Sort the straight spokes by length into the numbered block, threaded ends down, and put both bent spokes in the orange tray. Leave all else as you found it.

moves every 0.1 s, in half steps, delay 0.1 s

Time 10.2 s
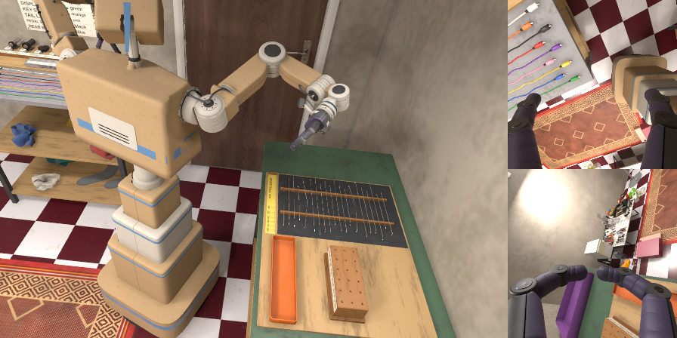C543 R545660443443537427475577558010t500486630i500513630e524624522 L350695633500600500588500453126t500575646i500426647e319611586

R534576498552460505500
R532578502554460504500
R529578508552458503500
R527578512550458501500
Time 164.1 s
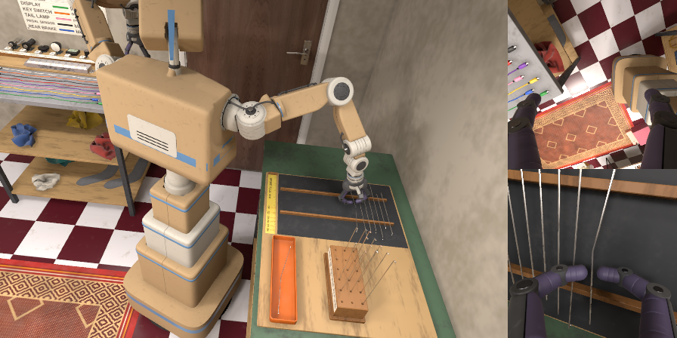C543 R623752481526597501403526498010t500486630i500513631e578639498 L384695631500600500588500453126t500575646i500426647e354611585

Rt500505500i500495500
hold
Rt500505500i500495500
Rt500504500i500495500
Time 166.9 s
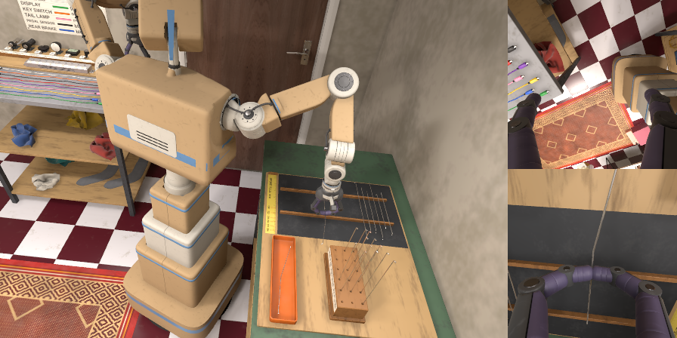C543 R581739448508600500401508506000t500494630i500505631e578626482 L384695631500600500588500453126t500575646i500426647e354611585

R424494411
R424496409500502506500
R424498409500502506500
R426500407500502506500
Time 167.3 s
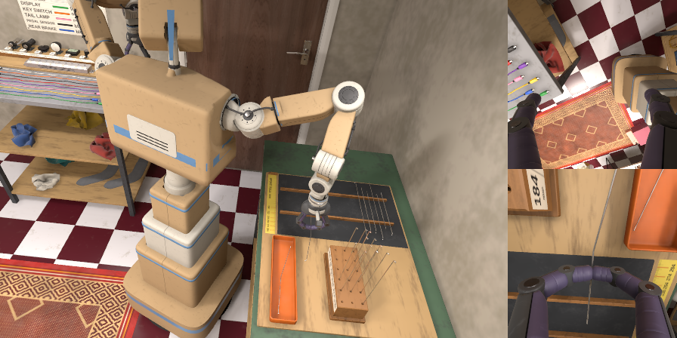C543 R566738430504600500400504508000t500494630i500505631e580632465 L384695631500600500588500453126t500575646i500426647e354611586

R426502407500502504500
R428504408500500504500
R428506410500500504500
R441506428
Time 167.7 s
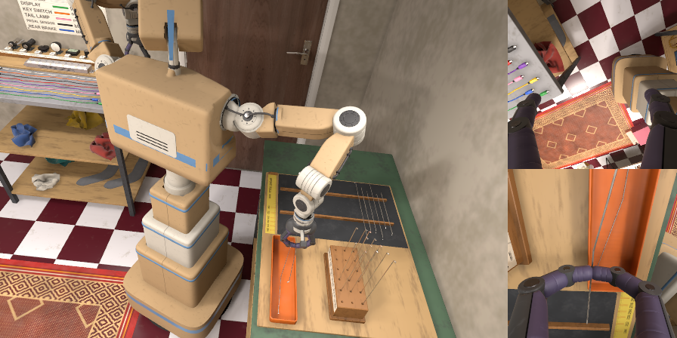C543 R549740409500600501400500509000t500494630i500505631e579643447 L384695631500600500588500453126t500575646i500426647e355611586

R459504449
R478500473498500500500
R491498491
hold
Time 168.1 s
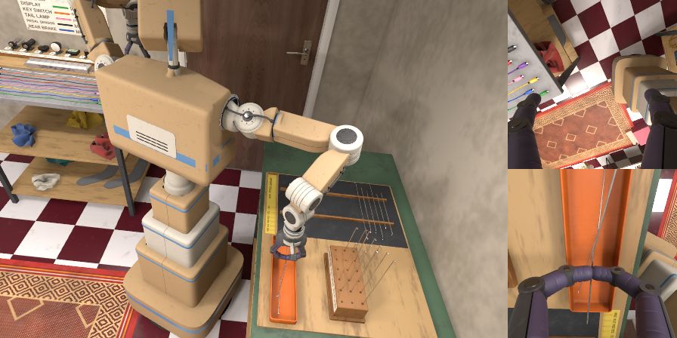C543 R546740405500600500400500508000t500494630i500505631e577649440 L384695631500600500588500453126t500575646i500426647e355611586

hold
R500522500
R502542500
R502544500
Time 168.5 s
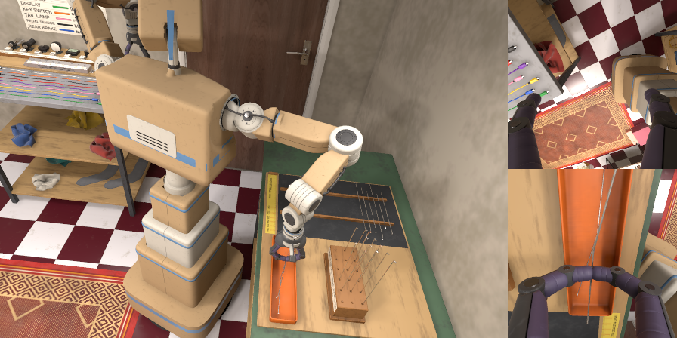C543 R546746405500600500400500509000t500494630i500505631e576650439 L384695631500600500588500453126t500575646i500426647e355611586

R500530498t500502499i500497498
R498514498t500500499i500500499
Rt500493500i500507500
Ri500508500
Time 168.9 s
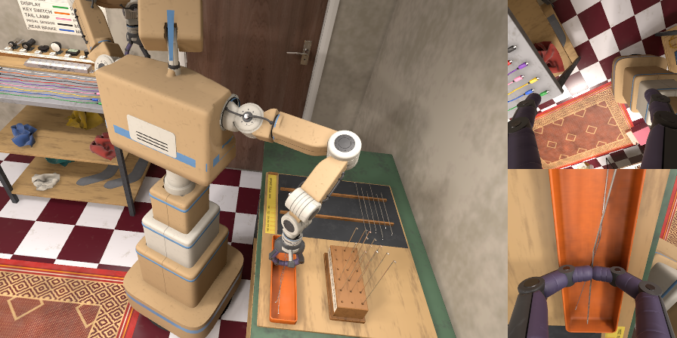C543 R546749405500600500400500509001t500490629i500508630e576651438 L384695631500600500588500453126t500575646i500426647e355611586

Rt500494501i500509501
Ri500504500
hold
hold
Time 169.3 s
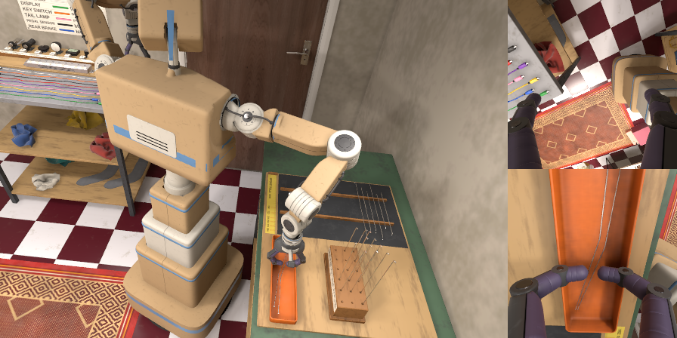C543 R546749405500600500400500509010t500486630i500513630e576651438 L384695631500600500588500453126t500575646i500426647e355611586

hold
R498476500
R500456502500496500500
R515460521500480500500
R535476542502462500500
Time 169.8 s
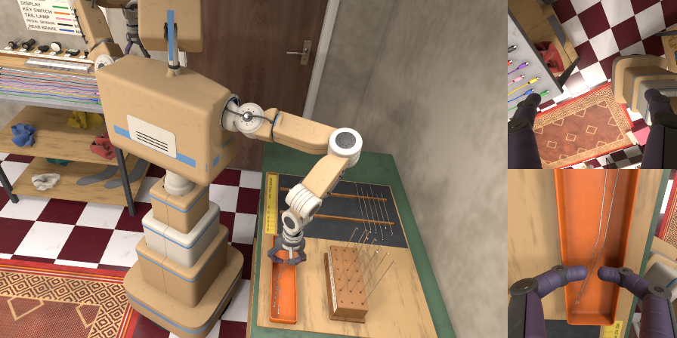C543 R546743405500600499400500506010t500486630i500513630e577648441 L384695631500600500588500453126t500575646i500426647e355611586

R548484557502448502500
R554486565500440502500
R557486568500438502500
R557488568500438502500e503446576
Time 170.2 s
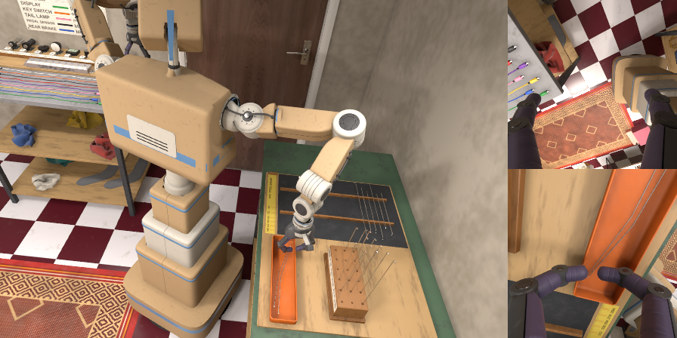C543 R556741417499600499405499469010t500486630i500513630e580637455 L384695631500600500588500453126t500575646i500426647e355611586

R557490568500438502500
R555490569498438502500
R555492569498438502500
R557494572498438502500
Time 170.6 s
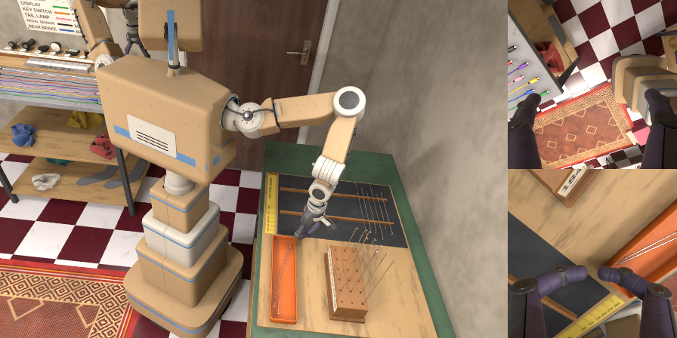C543 R568739432498600498428497431010t500486630i500513630e579629472 L384695631500600500588500453126t500575646i500426647e355611586

R557494572498440502500
R557496570496440502500
R557498570496438502500
R555498571496440502500
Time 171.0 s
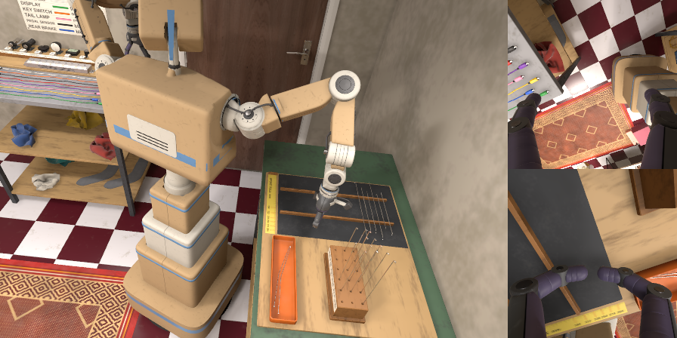C543 R580738447498600494464494407010t500486630i500513630e577627488 L384695631500600500588500453126t500575646i500426647e354611586

R557498570496440500500
R557500570496438498500
R555502571496440498500e478508558
R555502571494440498500e477512554
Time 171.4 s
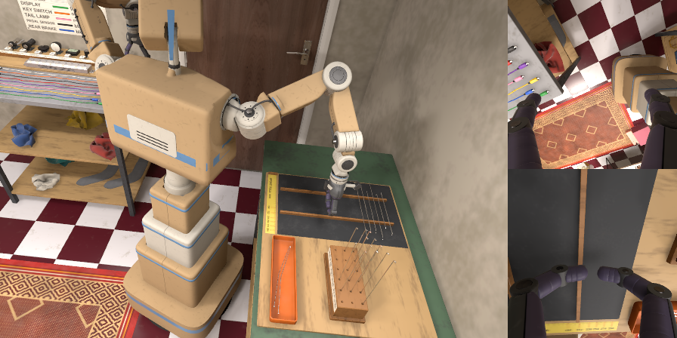C543 R592739462501600490508490401010t500486630i500513630e572629502 L384695631500600500588500453126t500575646i500426647e354611585

R555504569494440498500e479516549
R557506570494438496500
R557506570496438494500
R555506569496438494500
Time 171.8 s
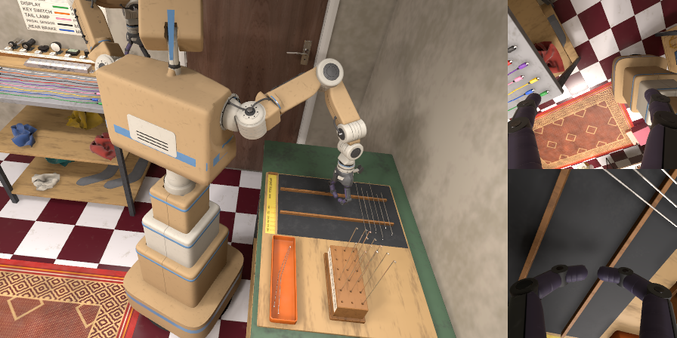C543 R604740476507599487549485414010t500486630i500513630e568633512 L384695631500600500588500453126t500575646i500426647e354611585

R552508567496440494500
R554508567495438492500
R556508566495438492500e491532523
R557510568495438490500e495532516
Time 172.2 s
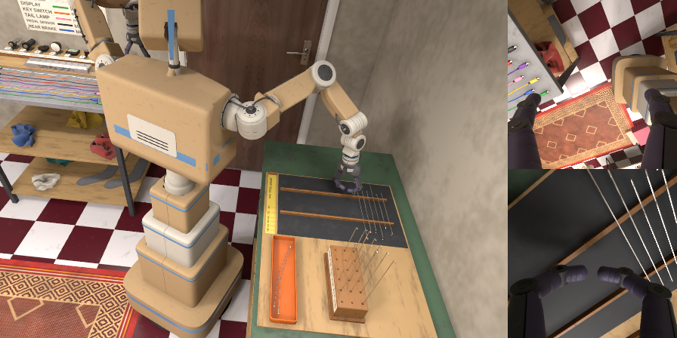C543 R617743492517598488583479448010t500486630i500513630e566639518 L383695631500600500588500453126t500575646i500426647e354611585

R554512567497440490500
R552510563499440490500
R541508549499452492500
R530504532502466494500
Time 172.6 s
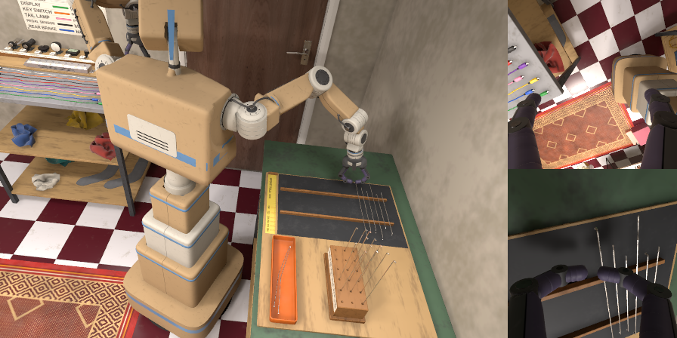C543 R627745505525597495595474482010t500486630i500513630e566646520 L384695631500600500588500453126t500575646i500426647e354611585

R515500517502482496500
R504498504
hold
hold
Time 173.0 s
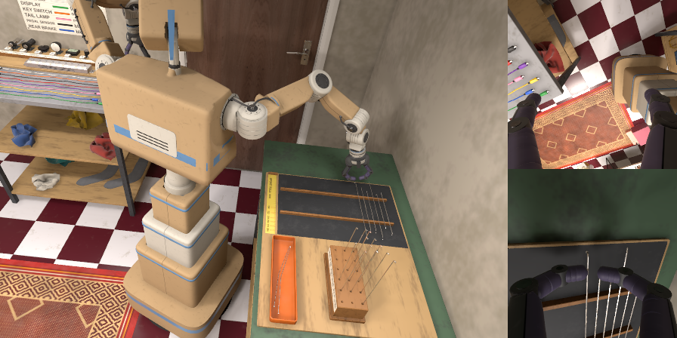C543 R630746508528596498596472493010t500486630i500513630e566647519 L383695631500600500588500453126t500575646i500426647e354611585

hold
hold
R500496498
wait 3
R498516498
R498532498
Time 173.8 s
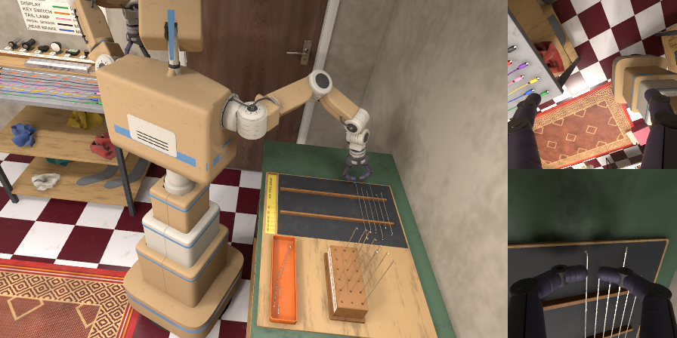C543 R630747508528596498596472493010t500486630i500513630e566648519 L383695631500600500588500453126t500575646i500426647e354611585

R500534498
R500522498
hold
hold
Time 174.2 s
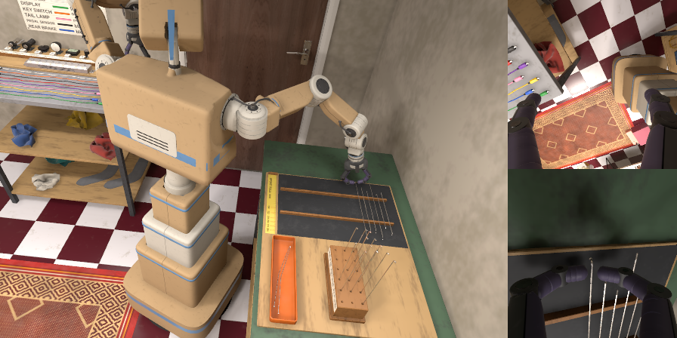C543 R631752508528596498596472493010t500486630i500513630e567653519 L384695631500600500588500453126t500575646i500426647e354611585

hold
Rt500506500i500495500
R498498498
hold
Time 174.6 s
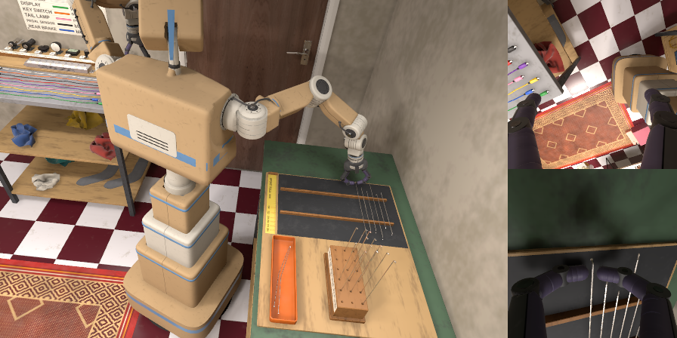C543 R630752508528596498596472493001t500492630i500510630e567652519 L384695631500600500588500453126t500575646i500426647e354611585

Rt500504500i500495500
Rt500503500i500495500
Rt500500499i500499499
Rt500502498i500495497
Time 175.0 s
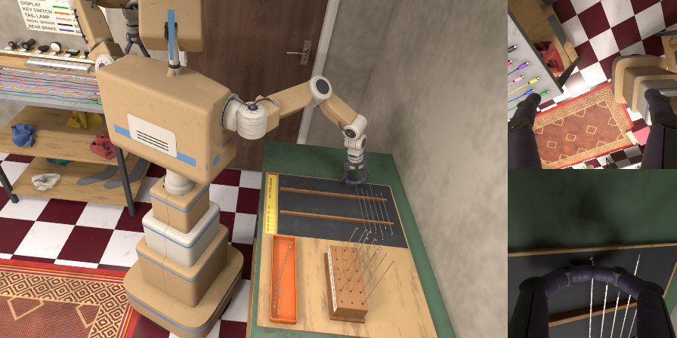C543 R630752508528596498596472493000t500494630i500507631e567652519 L383695631500600500588500453126t500575646i500426647e354611585

R500496498t500503497i500494496
R500492498t500504498
R498484498501500510500t500504497i500493496
R494476498501500520500t500505497i500492495
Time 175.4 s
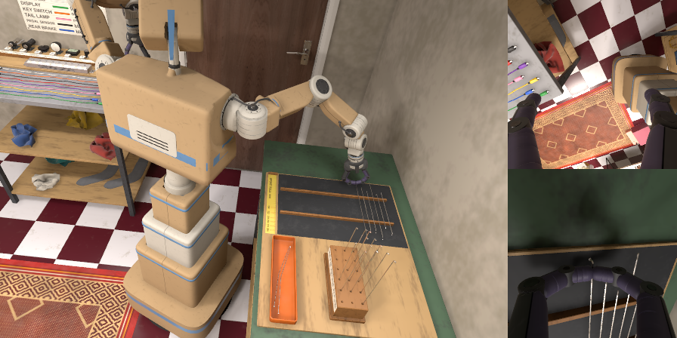C543 R630750508524597498597476493000t500494629i500506630e568652518 L383695631500600500588500453126t500575646i500426647e354611585

R494470498504500526500i500491495
R494472498504500528500t500505497
R494480498501500518500
hold
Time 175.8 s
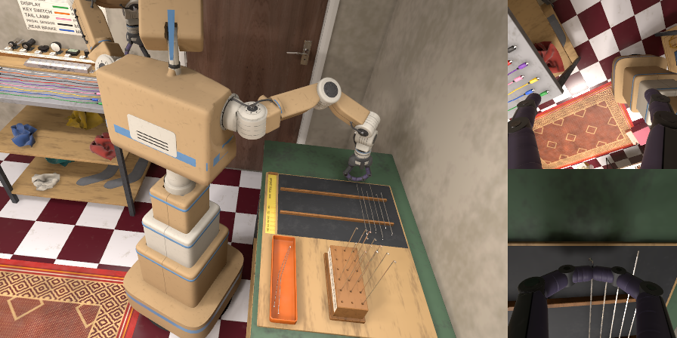C543 R629746508509600499599491492000t500494630i500506630e573649509 L384695631500600500588500453126t500575646i500426647e354611585

R496496500500500502500
hold
hold
R501488482504514500500
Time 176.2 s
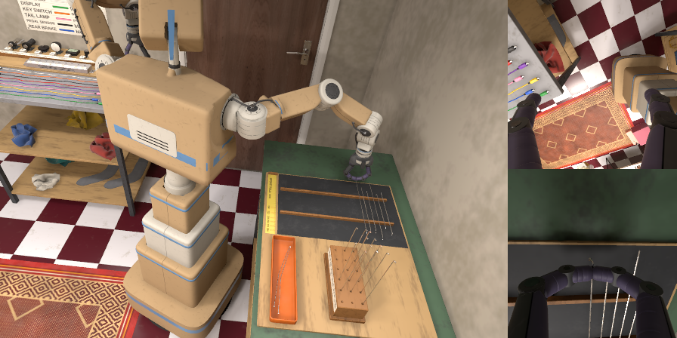C543 R629746508508600499599491492000t500494630i500506630e574649509 L384695631500600500588500453126t500575646i500426647e354611585

R504478464506530500500e509472479
R504468446508548497500
R502460434510558497500
R497456426510562497500
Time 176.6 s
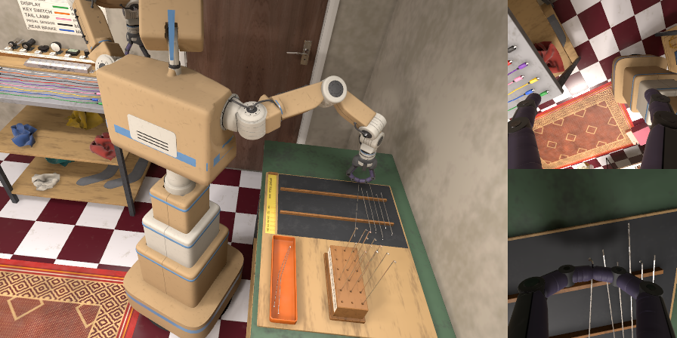C543 R630740497510599503590492457000t500494630i500506630e575641504 L384695631500600500588500453126t500575646i500426647e354611585

R493454422510562495500
R489452419512562493500
R485450421511560491500e494442468
R481450419509560489500e488442473
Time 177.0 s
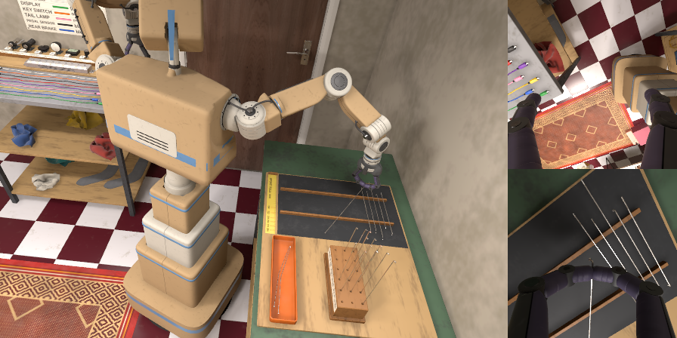C543 R628730480518598505562493422000t500494630i500506630e575630497 L384695631500600500588500453126t500575646i500426647e354611585

R477448419507558488500e483444479
R473448420505556486500
R471446420505556484500
R469446418503556482500
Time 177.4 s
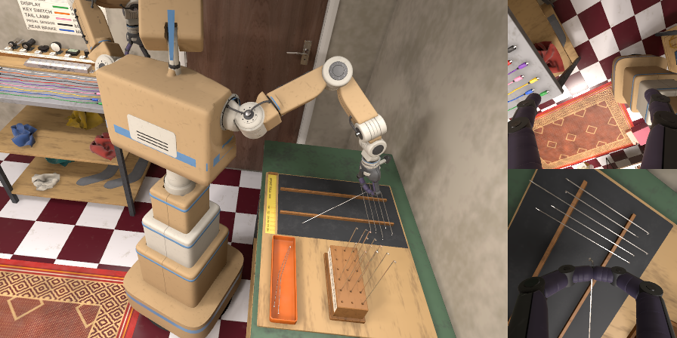C543 R623720464530596500525492404000t500494630i500506630e571619493 L384695631500600500588500453126t500575646i500426647e354611585

R465446420501554482500
R463444418499554482500i500491494e470460502
R461444418495552480500e470464504
R459446421493550480500
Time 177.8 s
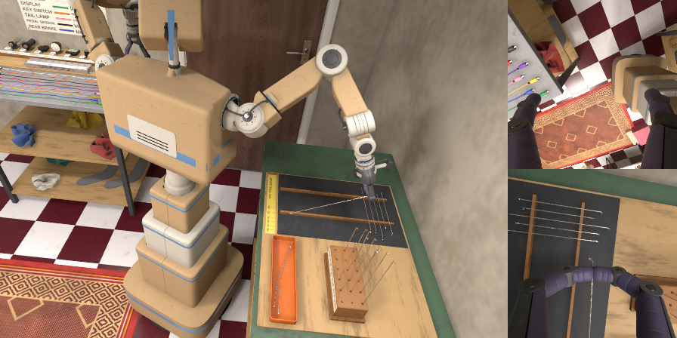C543 R616710449539591488491491401000t500494630i500506630e565610492 L384695631500600500588500453126t500575646i500426647e354611585

R457444419493550480500
R457444419491548481500
R456444417489548481500
R455444417487546479500
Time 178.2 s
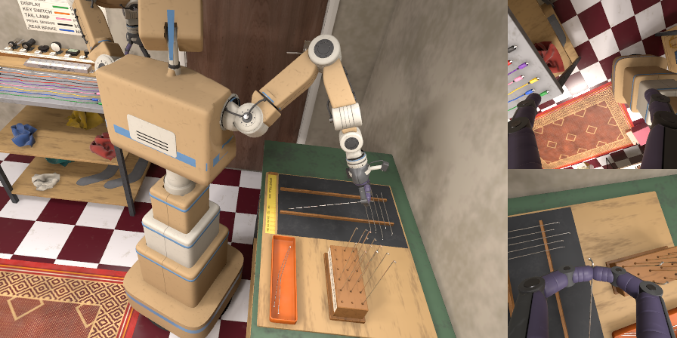C543 R608699432544584468456489411000t500494630i500506630e560606495 L383695631500600500588500453126t500575646i500426647e354611586

R453444417487546479500e485492517
R453446419487544479500e489496513
R453446417485542479500
R450446415481540479500
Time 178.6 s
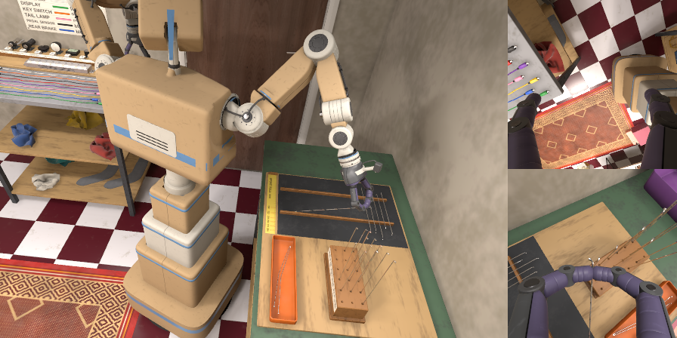C543 R597685412542571444426491433000t500494630i500506630e558605497 L383695631500600500588500453126t500575646i500426647e354611586

R452446415478538477500
R452448413476536477500
R452448413474534478500e526526496
R454450413472532478500
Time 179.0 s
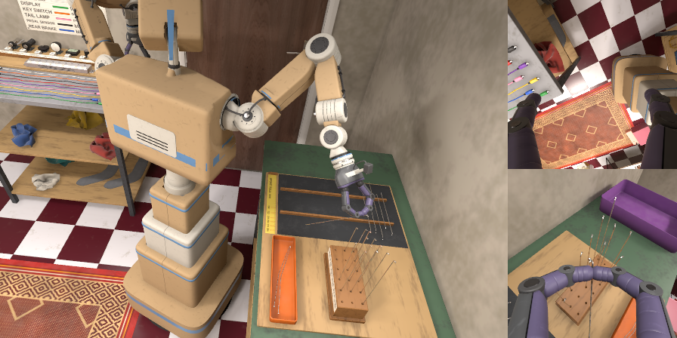C543 R588676397537556426412494452000t500494630i500506630e562609497 L383695631500600500588500453126t500575646i500426647e354611586

R456452411469530478500
R464458410463524478500
R475464417459520481500
R487472427459516483500
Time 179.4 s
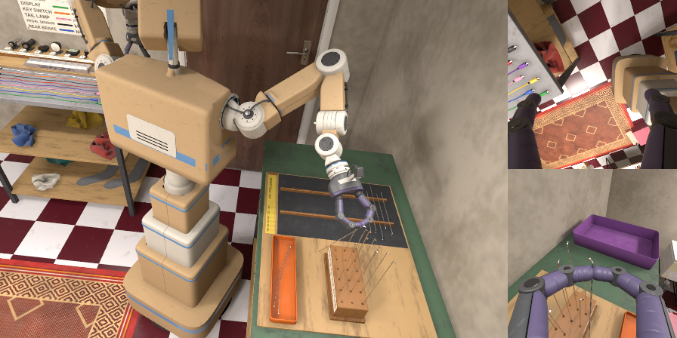C543 R580666376528527408404499471000t500494629i500506630e574623493 L383695631500600500588500453126t500575646i500426647e354611586

R500480438459512485500e551628481
R525490450463506488500t500502499i500495496e535616480
R546494461467504490500
R555498478480502493500
